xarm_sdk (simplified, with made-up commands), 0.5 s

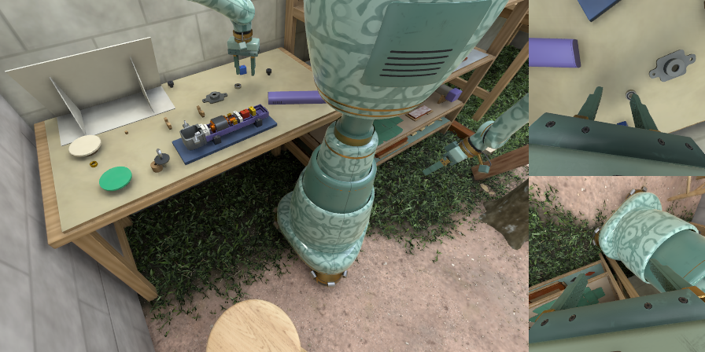R -23 -343 644, 11 44 -89, -53 78 32, 110. L 319 359 867, 0 0 -100, 21 98 0, 50. Base. Camera -665 310 1408, 64 -1 -77, -3 -100 -1
right.set_servo_cartesian([-22.7, -343.3, 643.9, 160.0, 19.0, -152.4])
right.set_gripper_position(850)
left.set_servo_cartesian([318.8, 359.0, 867.3, 179.9, 0.0, 167.6])
left.set_gripper_position(383)
base.move(0.0, 0.0, 0.0)

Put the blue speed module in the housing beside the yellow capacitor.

right.set_servo_cartesian([-22.9, -343.3, 643.9, 160.0, 19.0, -152.4])
left.set_servo_cartesian([434.2, 373.8, 852.7, 179.7, 0.3, 194.2])
base.move(0.0, -0.1, 0.0)
